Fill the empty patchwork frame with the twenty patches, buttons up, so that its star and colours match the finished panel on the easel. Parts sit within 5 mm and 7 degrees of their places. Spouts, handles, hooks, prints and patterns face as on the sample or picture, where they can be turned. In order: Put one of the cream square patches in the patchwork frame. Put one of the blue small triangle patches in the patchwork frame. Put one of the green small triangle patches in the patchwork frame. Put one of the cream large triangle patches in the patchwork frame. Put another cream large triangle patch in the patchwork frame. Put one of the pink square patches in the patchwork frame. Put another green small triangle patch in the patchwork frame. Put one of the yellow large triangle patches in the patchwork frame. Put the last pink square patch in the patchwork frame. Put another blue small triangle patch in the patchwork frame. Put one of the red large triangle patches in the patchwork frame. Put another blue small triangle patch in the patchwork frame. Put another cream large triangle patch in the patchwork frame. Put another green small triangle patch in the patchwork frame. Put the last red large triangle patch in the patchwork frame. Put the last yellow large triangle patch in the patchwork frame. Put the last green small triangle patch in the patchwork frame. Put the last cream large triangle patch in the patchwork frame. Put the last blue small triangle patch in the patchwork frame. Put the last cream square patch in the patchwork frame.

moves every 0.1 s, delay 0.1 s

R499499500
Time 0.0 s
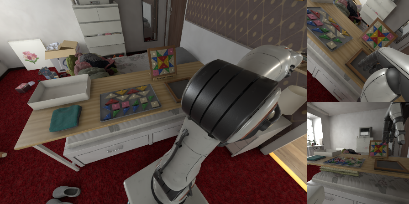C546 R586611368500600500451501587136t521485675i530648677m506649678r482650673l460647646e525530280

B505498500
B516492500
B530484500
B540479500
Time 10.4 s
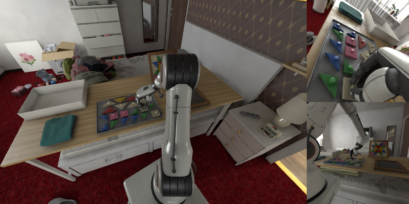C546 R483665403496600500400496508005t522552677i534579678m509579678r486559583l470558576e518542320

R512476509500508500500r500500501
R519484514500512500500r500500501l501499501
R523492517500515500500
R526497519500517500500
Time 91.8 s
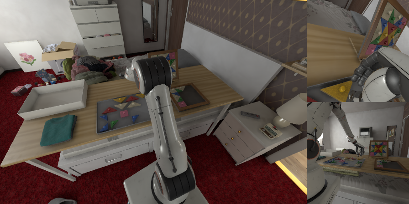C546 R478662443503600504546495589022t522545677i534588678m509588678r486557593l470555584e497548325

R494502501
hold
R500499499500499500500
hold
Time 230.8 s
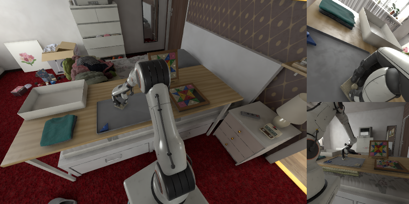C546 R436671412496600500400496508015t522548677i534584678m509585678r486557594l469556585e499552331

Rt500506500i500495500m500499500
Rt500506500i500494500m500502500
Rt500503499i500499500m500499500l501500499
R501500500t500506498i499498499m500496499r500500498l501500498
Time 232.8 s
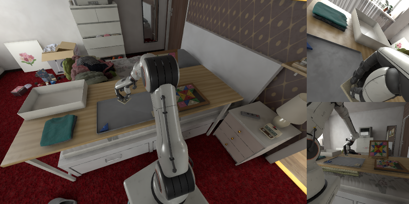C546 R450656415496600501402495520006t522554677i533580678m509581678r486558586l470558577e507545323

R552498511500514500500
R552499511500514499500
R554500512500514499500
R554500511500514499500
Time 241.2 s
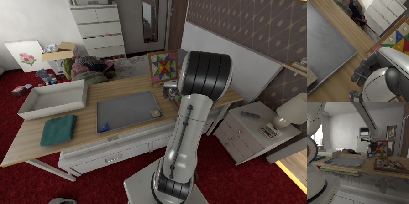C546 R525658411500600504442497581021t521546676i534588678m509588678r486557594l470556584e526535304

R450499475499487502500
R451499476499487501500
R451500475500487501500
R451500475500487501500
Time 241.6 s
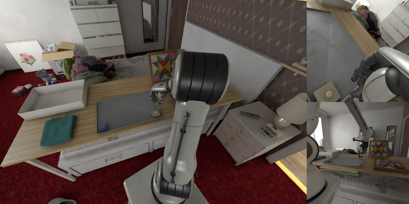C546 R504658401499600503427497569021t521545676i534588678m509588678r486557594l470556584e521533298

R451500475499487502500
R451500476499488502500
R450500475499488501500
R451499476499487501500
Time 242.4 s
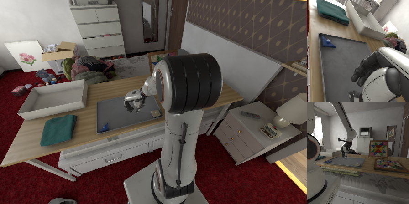C546 R461658381498600502407497536021t521545676i534588678m509588678r486557594l470556584e513531293

R451499476499488502500
R451500476499488502500
R451502476499487502500
R451504476500487502500
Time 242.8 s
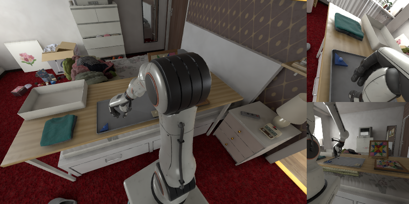C546 R439659370497600501402497518021t521546676i534588678m509588678r486557594l470556584e508532295

R453507477500488501500
R457508479500488501500
R466509483499489502500
R475508487499492502500
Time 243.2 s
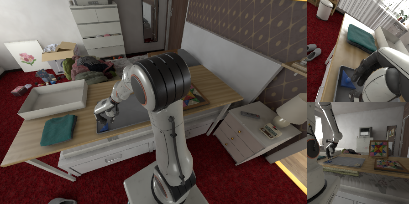C546 R421662362497600500400497499021t521546676i534588678m509588678r486557594l470556584e501535299

R486505493500495502500
R493502497500497502500
hold
hold
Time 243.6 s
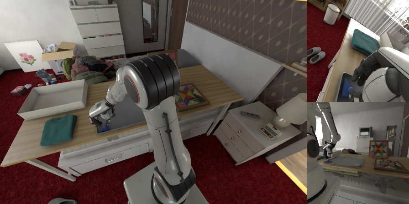C546 R417664360496600500400496494021t521545676i534588678m509588678r486557594l470556584e498536301

hold
hold
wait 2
R502499500
hold
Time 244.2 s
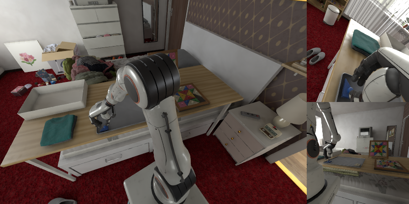C546 R417664360496600500400496494021t521545676i534588678m509588678r486557594l470556584e498536301

hold
hold
R501504500
R501509500t500502500i500498500m500498500
R501513500r500500499
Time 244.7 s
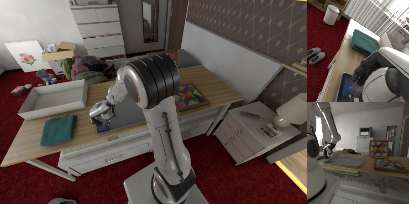C546 R417666360496600500400496494021t521546676i534588678m509588678r486557594l470556584e497536303

R501513500500499500500t500501500r500499500
R501510500t500502500i500499500
R501505500t500500501
hold
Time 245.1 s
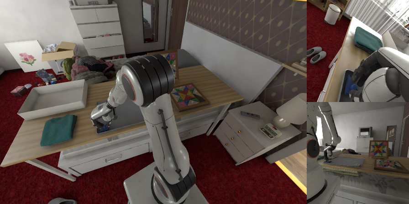C546 R417671360496600500400496493017t521548676i534586678m509586678r486557594l470556584e496538305

Rt500499500r500501500
hold
Rt500507499i500495500m500495500
Rt500505500
Rt500505500i500495500m500495500
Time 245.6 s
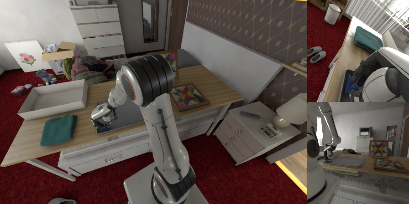C546 R417671360496600500400496493012t521550676i534583678m509584678r486557594l470556585e496538305

Rt500504500i500494500m500495500
Rt500499500m500498500
Rt500502499i500499499m500499499
R501500500t501507497i499499498m500498498r500500497l500500497
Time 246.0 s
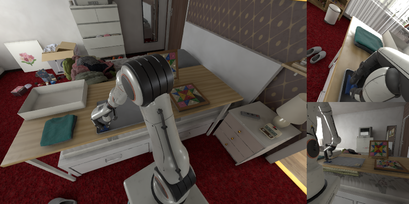C546 R417671360496600500400496493007t521551677i534578679m509580678r486557594l470556585e496538305

Rt501507498i499500499r500500496l500500496
Rt500505499r500500496
Ri500497499r500500496l501501496
Rr500500496
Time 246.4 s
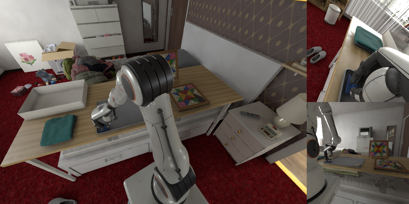C546 R417671360496600500400496493006t521553676i533580678m509580678r486557590l470556581e496538305

Rr500501496l500501497
Rl500501498
R501497499i499498500r499502498
R501493499
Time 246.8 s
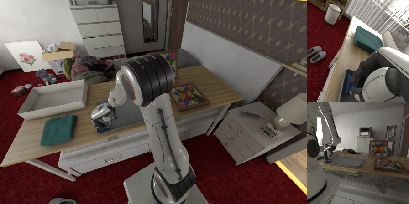C546 R417671360496600500400496493006t521553676i534579678m509580678r486558586l470557577e496538305

R502485500500501500500t500503499
R504476501
R511471504500502500500l501499501
R519473507500504500500i500499499m500499500r500500501
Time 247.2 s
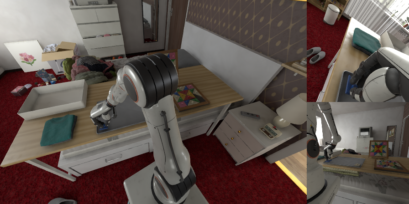C546 R418663361496600500400496495006t521553676i534579678m509580677r486559585l470558577e500535300

R530480512500507500500
R540489517500510500500
R547495520499511499500
R550499521499512499500
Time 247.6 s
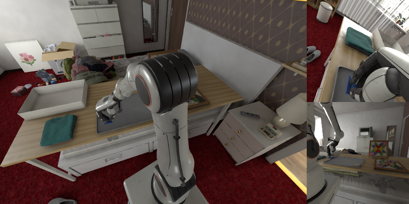C546 R432656367495600501400495507006t521553676i534580678m509581678r486559586l470557578e508532294

R551500522500512499500
R552500522500512499500
R553500523500513499500
R552500523500513499500
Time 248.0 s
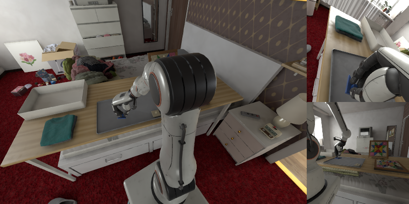C546 R455656376494600501403494525006t521553676i534580678m509581678r486559586l470557578e513531292

R552501522500512498500
R552500522501512498500
R552500523501513498500
R552500523500513498500
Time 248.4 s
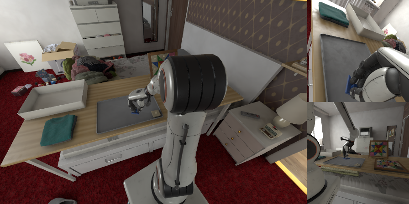C546 R477656385495600502410494543006t521553676i534580678m509581678r486559586l470557578e517531292

R552500523500513498500
R552500522500513499500
R551500522500512499500
R552500523500512498500
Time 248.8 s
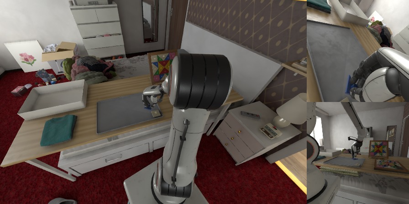C546 R500656395495600502420495560006t521553676i534580678m509581678r486559586l470557578e521532296

R552500523501513498500
R552500523501513499500
R552500522500513499500
R551500523500513498500
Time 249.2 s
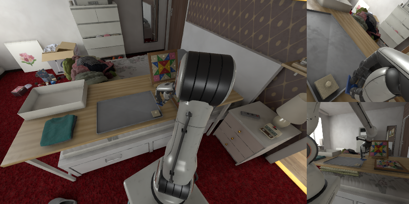C546 R523656405496600503433495574006t521553676i534580678m509581678r486559586l470557578e527534302

R551500523501512498500
R552500523501512498500t501503499m499498499
R552499523501513499500
R551499522501513499500
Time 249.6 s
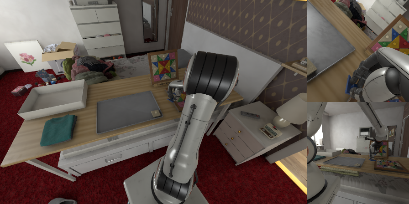C546 R545656414497600503448496585006t522553676i534580678m509580678r486559586l470557578e533538308

R552500522501513499500
R551500523500513499500
R551501523500513498500
R552502523501513498500
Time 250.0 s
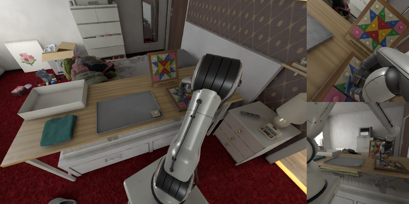C546 R568656424497600503466496594006t522553676i534580678m508580678r486559586l470557578e541543315

R549505522501513499500
R547507521501513499500
R539508518501511498500
R531507513501509498500
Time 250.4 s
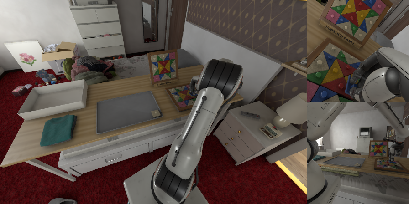C546 R589659432498600503484497599006t522553676i534580678m508580678r486559586l470557578e549551322

R520505509502507499500
R510504505502505499500
R503502502501503498500
R500500500
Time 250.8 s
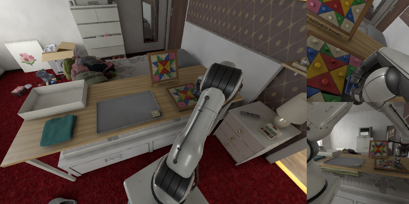C546 R597661436499600504493496600006t522553676i534580678m508580678r486559586l470557578e551553324

hold
Rt499503500
hold
hold
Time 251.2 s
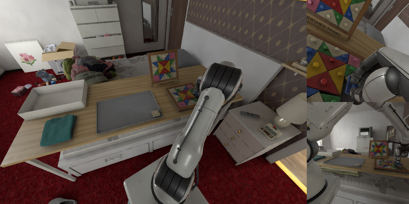C546 R597661436500600504494496600006t521553677i534580678m508580678r486559586l470557578e551553324

hold
R498499499
hold
R498499499
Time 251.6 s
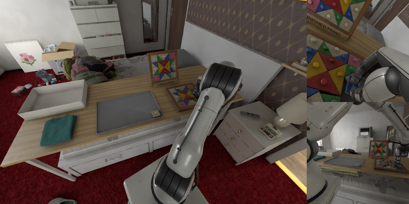C546 R597661436500600504493496600006t521553677i534580678m508580678r486559586l470557578e551553323

hold
hold
R500501499499498500500
R500504499498496499500
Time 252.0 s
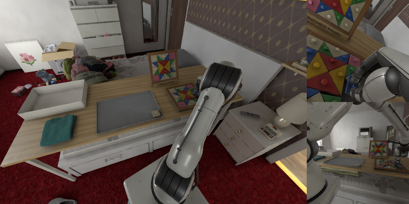C546 R597661436500600504493496600006t521553677i534580678m508580678r486559586l470557578e551553324

R501508499498496499500
R500510499498496499500
R500510499
R499509500
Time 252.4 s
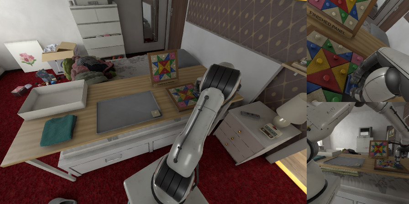C546 R597666435501600501487499599006t521553677i534580678m508580678r486559586l470557578e553556326

R499506499
R499504499
R498502499
R497502500t500503499
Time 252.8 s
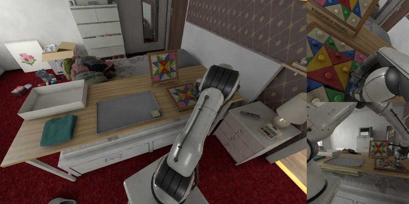C546 R597669436501600501487499599006t521553677i534580678m508580678r486559586l470557578e553557327

R498502500t500501500i500499500m500499500
R499502499t500499500i500501500m500501500
Rt500498500i500502500m500502500
Rt500498500i500503500m500503500
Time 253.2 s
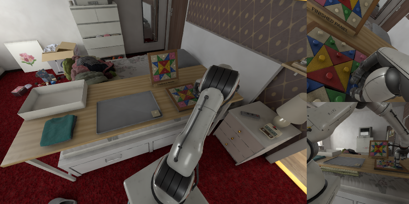C546 R596669436501600501487499599007t521552677i534580678m508581678r486559586l470557578e553557327

Rt500497500i500503500m500503500
Rt500496500i500504500m500504500
R500498499t500497500i500504500
R500497499i500504500
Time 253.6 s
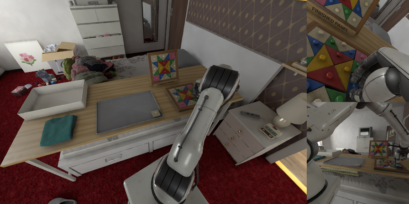C546 R596670436501600501487499599014t521549677i534583677m508585677r486559586l470557578e553557327

R499497500t500499500m500499500r500500501l500500501
R499497500i500500501m500499500r500500503l500499502
Rl501498504
Rr500500503l501498504
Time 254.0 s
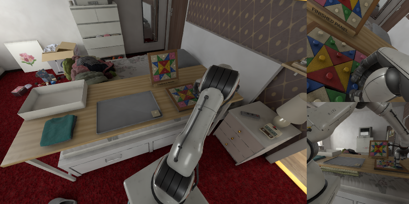C546 R596669436501600501487499599017t521547677i534586678m508585678r486558588l469556579e553557327

Rr500500503l500500502
Rt500501500r500500503l500500502
Rt500498500i500502500m501503501r500500503l500500502
R500496499r500499502l501500502
R499492499m500503500r500499502
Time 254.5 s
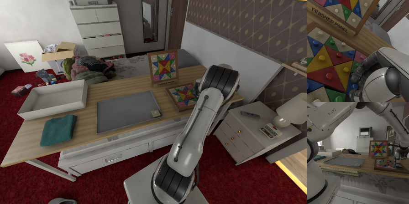C546 R596669436501600501487499599018t521547677i534586678m509586678r486558592l470555584e553557327

R497485498i500501500
R494480496500499500500
R487480492500498500500
R479483488500496501500
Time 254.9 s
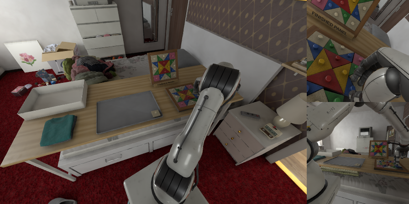C546 R595662435501600501486499599021t521546677i534588678m509588678r486557594l470555584e550553324

R469489483500495501500
R462494479500494500500
R457498477500493500500
R454499476500492501500
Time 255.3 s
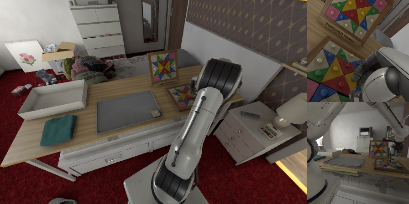C546 R580658428501600502478498598021t521546677i534588678m509588678r486557594l470555584e543545316

R453500475500492502500
R454499475500493501500
R454499475499493501500
R453500475499492502500
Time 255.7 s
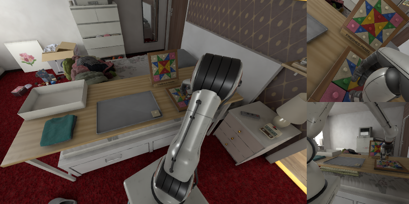C546 R560658418501600503468497595021t521546677i534588678m509588678r486557594l470555584e534538308

R453500475500492502500
R454500475500492501500
R454500475499492501500
R455500476499493501500
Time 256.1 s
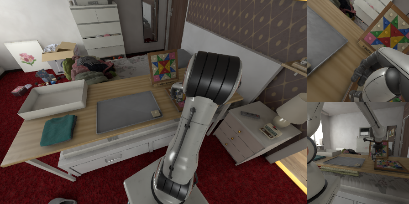C546 R540658407500600504457497590021t521546677i534588678m509588678r486557594l470555584e527533299

R454502476500493501500
R453504476500492502500
R457507477500492502500
R461509479500493501500
